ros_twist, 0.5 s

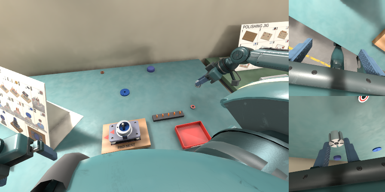R 364 -531 112, 45 19 -87, -38 92 0, 33. L 318 200 154, -1 0 -100, 0 -100 0, 110. Base. Head -30 48. Camera 98 -40 528, 58 -33 -74, -50 -87 0

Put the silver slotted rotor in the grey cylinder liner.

right_twist: {linear: {x: -0.020, y: 0.229, z: 0.030}, angular: {x: 0.01, y: 0.00, z: 0.76}}
right_gripper: {position: 0.000}
left_twist: {linear: {x: 0.000, y: 0.000, z: 0.000}, angular: {x: 0.00, y: 0.00, z: 0.00}}
left_gripper: {position: 0.110}
cmd_vel: {linear: {x: 0.000, y: 0.000}, angular: {z: 0.000}}
head: {pan: 0.00, tilt: 0.00}
